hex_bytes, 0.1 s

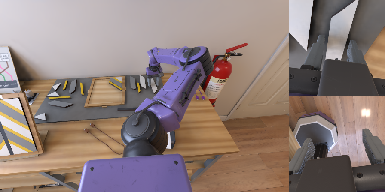R 348 449 -370, 0 100 0, 7 0 -100, 94. L 60 565 679, 0 100 0, 98 0 22, 46. Base. Head 86 45. Camera 595, 0 71 71, 100 0 0

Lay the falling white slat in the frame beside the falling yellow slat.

800800800800800800000802803804800800800AC6800800800800800
